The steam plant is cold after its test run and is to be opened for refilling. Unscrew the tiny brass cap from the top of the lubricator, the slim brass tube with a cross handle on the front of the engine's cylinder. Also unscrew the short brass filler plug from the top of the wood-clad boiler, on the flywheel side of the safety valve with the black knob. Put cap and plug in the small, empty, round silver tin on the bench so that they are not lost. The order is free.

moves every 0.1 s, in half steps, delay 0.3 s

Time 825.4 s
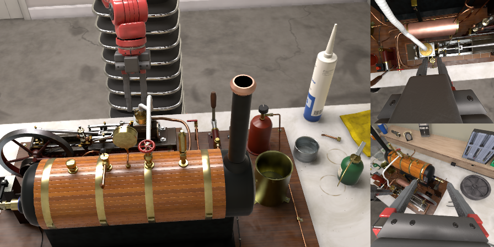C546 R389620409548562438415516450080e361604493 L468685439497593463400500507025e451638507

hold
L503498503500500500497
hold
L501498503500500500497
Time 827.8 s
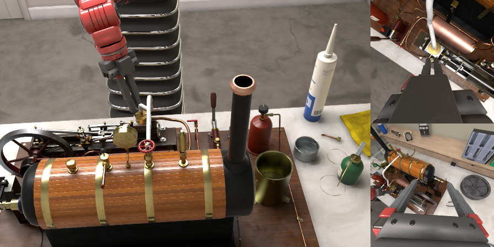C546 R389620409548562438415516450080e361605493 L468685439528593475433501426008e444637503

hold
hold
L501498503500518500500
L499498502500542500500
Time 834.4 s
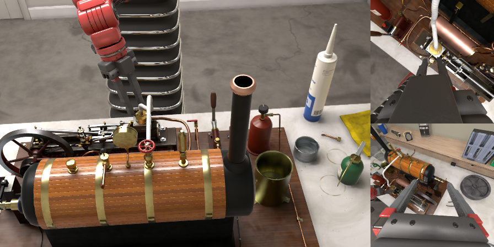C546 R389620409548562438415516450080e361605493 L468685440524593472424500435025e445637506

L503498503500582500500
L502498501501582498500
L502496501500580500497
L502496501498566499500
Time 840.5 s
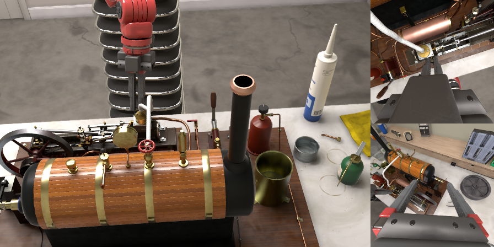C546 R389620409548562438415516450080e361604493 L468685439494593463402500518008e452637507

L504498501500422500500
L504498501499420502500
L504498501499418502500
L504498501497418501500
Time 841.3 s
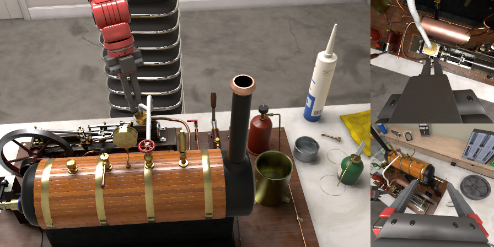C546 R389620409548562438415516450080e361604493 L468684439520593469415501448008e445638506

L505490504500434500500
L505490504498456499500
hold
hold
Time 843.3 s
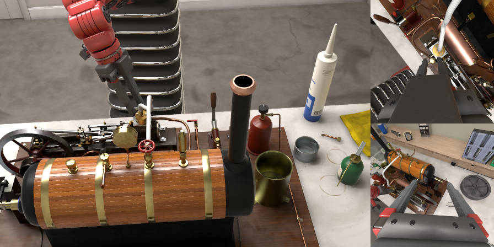C546 R389620409548562438415516450080e361604493 L468684440531593480445500416025e445635502

L502498501498590499500
L504498501499590497500
L502496501499590497500
L502496501499590497497
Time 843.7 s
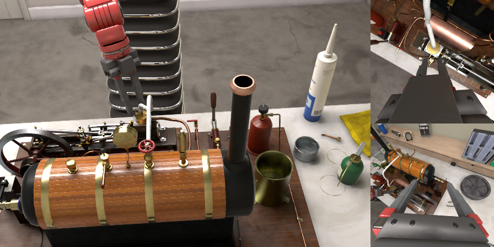C546 R389620409548562438415516450080e361604493 L468685439518593468415499448025e445637507

L502496501498574499500
L502496501500548500497
L501498503500524500497
L501498503500508500497
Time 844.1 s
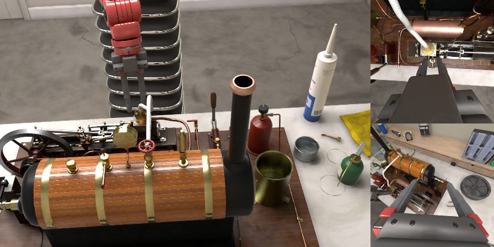C546 R389620409548562438415516450080e361604493 L468685439501593462400500498022e449638508

L501498503500502500497
L501498503500500500497
L501498503500500500497
L501498503500500500497
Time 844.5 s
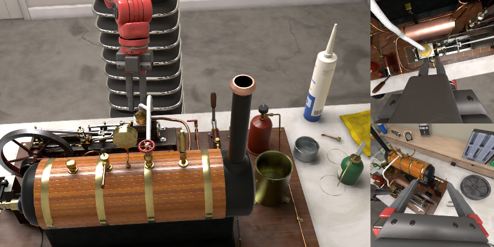C546 R389620409548562438415516450080e361604493 L468685439497593463400500508016e451638508

L501498503500500500497
hold
L502498501500500500497
hold
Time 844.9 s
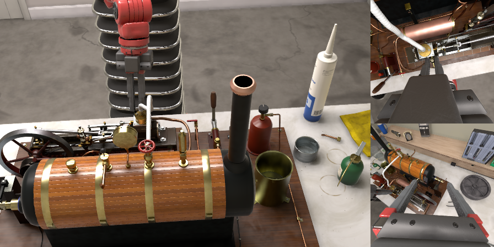C546 R389620409548562438415516450080e361604493 L468685439497593463400500508010e451638508

hold
hold
L502498501500486500500
L504498501500464500500
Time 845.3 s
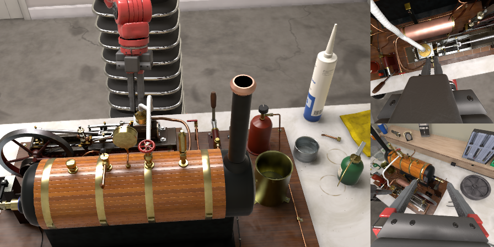C546 R389620409548562438415516450080e361604493 L468685439497593463400500508008e451638507

L504498501500442500500
L504498501498430499500
L504498501498424499500
L504498501497424501500
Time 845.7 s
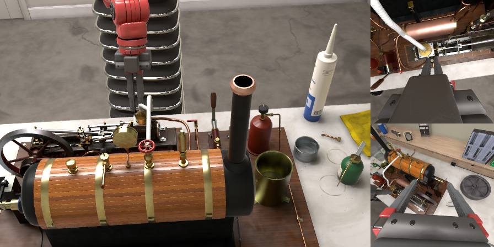C546 R389620409548562438415516450080e361604493 L468685439504593463401501490008e449638508

L504498501499424502500
L506498502499424502500e490492477
L506496502499422502500e496484471
L506492502497422501500
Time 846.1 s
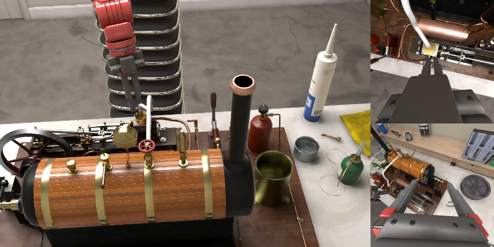C546 R389620409548562438415516450080e361604493 L468685439517593467410501456008e445639507

L503490503497436501500
hold
L503496503500480500500
L503496503
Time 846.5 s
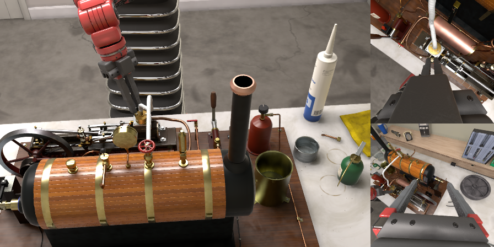C546 R388620409548562438415516450080e361604493 L468684439529593476435500424008e445636503

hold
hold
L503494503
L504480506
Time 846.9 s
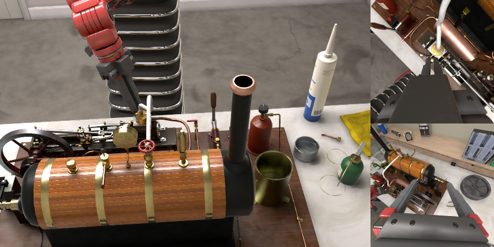C546 R389620409548562438415516450080e361604493 L468684440531593478442501419008e445636501

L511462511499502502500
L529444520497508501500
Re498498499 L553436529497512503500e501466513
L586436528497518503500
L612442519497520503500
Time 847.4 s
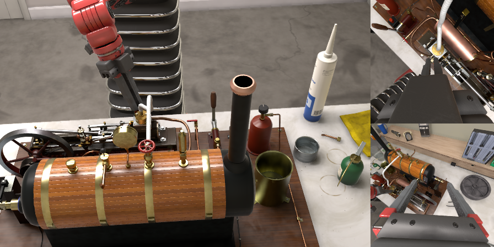C546 R389620409548562438415516450080e361604493 L469681440531593478441500419008e444634502

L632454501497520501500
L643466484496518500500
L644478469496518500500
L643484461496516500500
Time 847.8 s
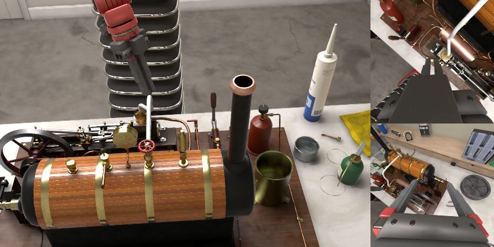C546 R389620409548562438415516450080e361604493 L481671443526593473434497425009e448629502

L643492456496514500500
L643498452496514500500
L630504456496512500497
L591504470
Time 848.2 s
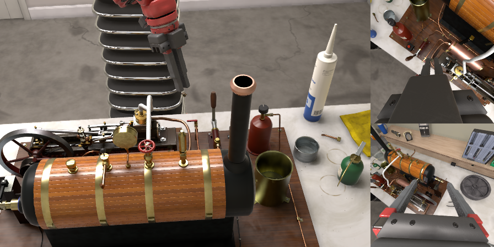C546 R389620409548562438415516450080e361604493 L502668438523592469427495432003e464628494

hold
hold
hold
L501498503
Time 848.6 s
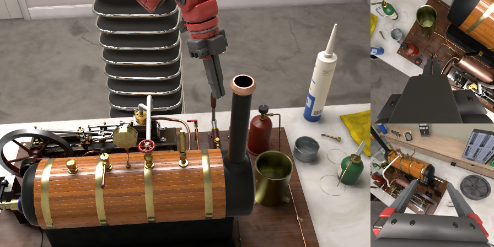C546 R389620409548563438415516450080e361604493 L521669431521592467423494436000e480629488

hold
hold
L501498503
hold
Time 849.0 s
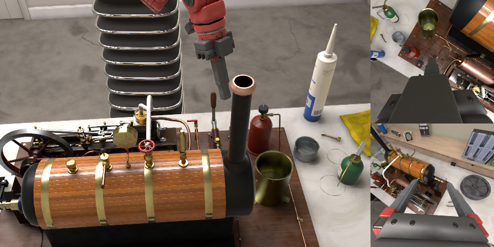C546 R389620409548562438415516450080e361604493 L521669431521592466423494436000e481629489

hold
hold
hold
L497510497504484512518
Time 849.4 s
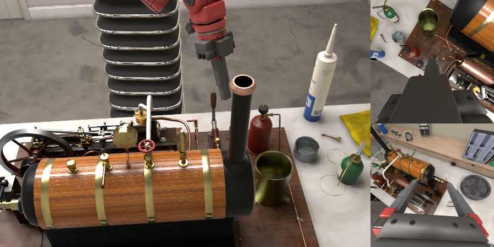C546 R389620409548562438415516450080e361604493 L522669431521592466423494436000e481629489

L493524491509466523500
L490534488513452533500
L486540486515446538500
L486538486515444540500e601474481
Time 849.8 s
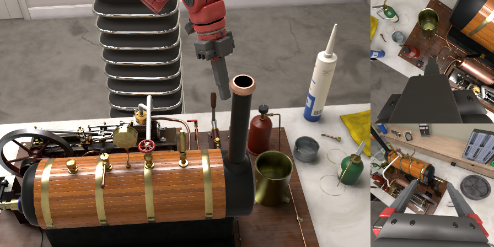C546 R389620409548562438415516450080e361604493 L521670431519593468428492432000e483629487

L484536485515444540500e610476482
L483538487515444540500e614482481
L483540489515442540500e615486480
L483540487514442542500e615488479
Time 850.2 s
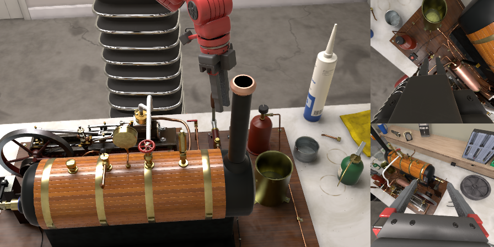C546 R389620409548562438415516450080e361604493 L519675428510597479449487415018e496626484

R501498503 L481546488514442542500e610488480
L480556486513446539500e597492481
L476572484511454534500e582492482
L475582486508466524500e553498484
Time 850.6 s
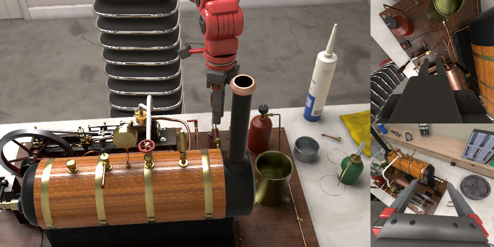C546 R389620409548562438415516450080e361604493 L517682425495599488479487403018e512624480

L476590491e529512481
L479586492e506522485
L481580495e494528487
L484568496
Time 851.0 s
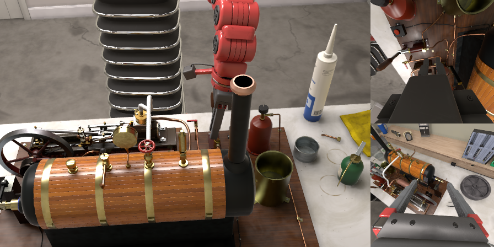C546 R389620409548562438415516450080e361604493 L513693422482598492503492400018e522623478

L489556496
L488546498
L492536499
L494522500
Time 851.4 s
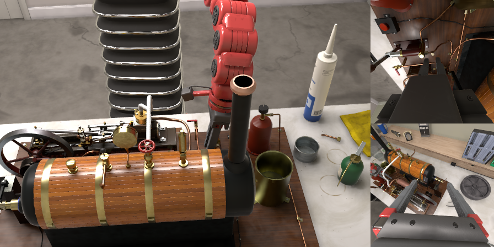C546 R389620409548563438415516450080e361604493 L510706422480598492506493400018e521627476

L497510501
hold
hold
hold
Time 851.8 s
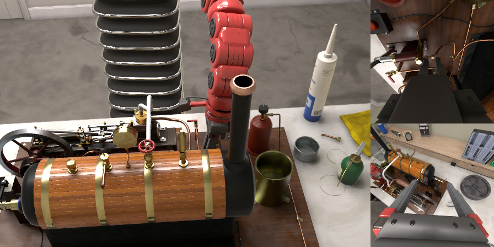C546 R389620409548563438415516450080e361604493 L509712421480598492506493400018e520629475

R501498503
hold
hold
L499498504
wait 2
L497508503
L495518502
L493524502
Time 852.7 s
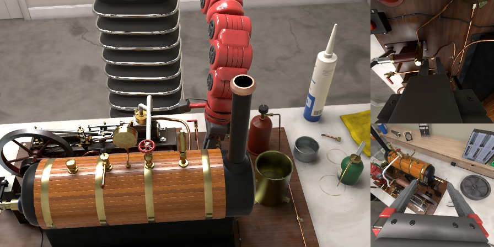C546 R389620409548563438415516450080e361604493 L509712421480598491506492400018e520630475

L493524502
L495520502
L496518505
hold
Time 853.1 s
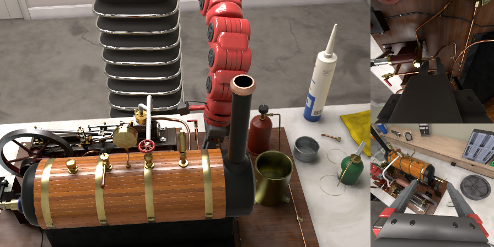C546 R389620409548563438415516450080e361604493 L508715420480598491506492400018e519631474

hold
L499500504
L499498504498500499496
L499498504
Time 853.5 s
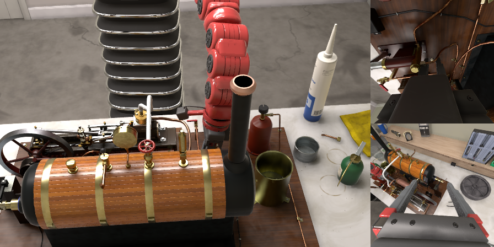C546 R389620409548563438415516450080e361604493 L508718420480598492506493400018e518632473

L499498504500500500496
L500498504
L500498504500500500497
hold
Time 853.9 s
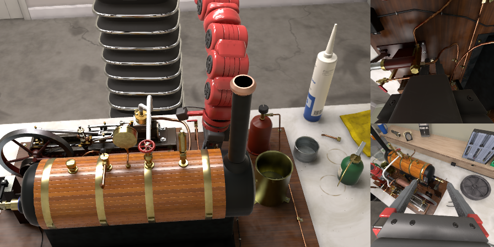C546 R389620409548563438415516450080e361604493 L507718420480598491506492400011e518633474

L500494504
L502484505
L506474507
L506476507
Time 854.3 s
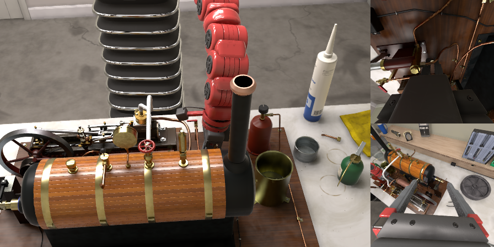C546 R389620409548563438415516450080e361604493 L507718420480598491506492400009e518633473

hold
hold
hold
L499496504
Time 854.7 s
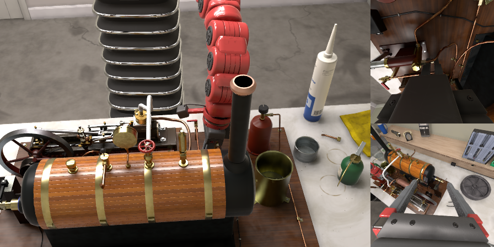C546 R389620409548563438415516450080e361604493 L508715421480598491506492400009e519631474

hold
L500492504
L504478506
L508458507e511474504
L514432509e518462509
L520410510
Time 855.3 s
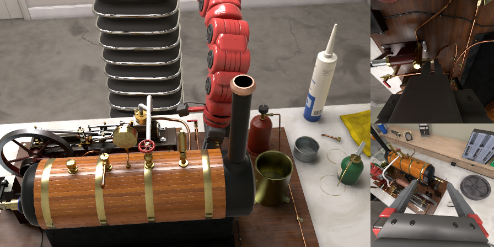C546 R389620409548563438415516450080e361604493 L508715421480598491506492400009e519631475

L531390510498504499500
L541380509497510497500
L556394504495522490500
L570416501493532485500
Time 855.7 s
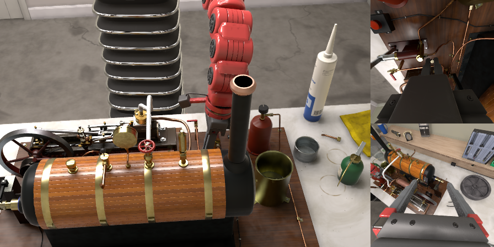C546 R389620409548563438415516450080e361604493 L510705421480598491506492401009e522625477

L579438494491538479500
L586454492489542479500
L593462493488542476500
L595470493488542476500
